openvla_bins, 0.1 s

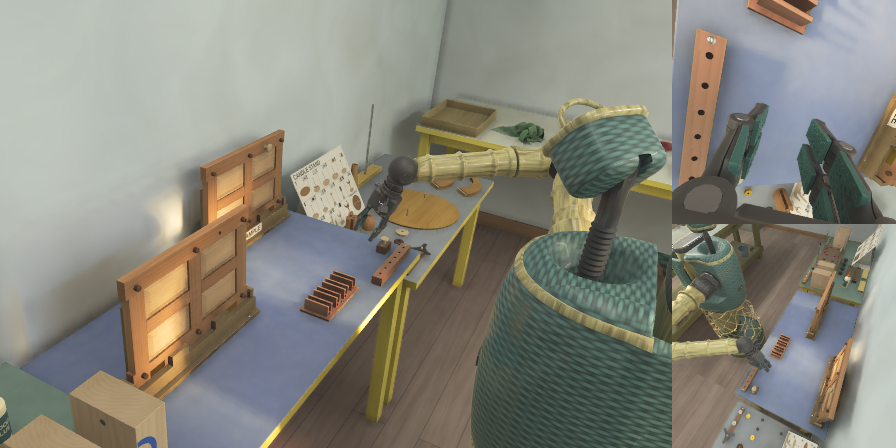R 98 14 1851, -41 73 55, -79 -58 17, 44. Base. Camera 995, 8 -88 -46

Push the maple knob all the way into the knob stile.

138 123 143 124 133 119 100 128 128 128
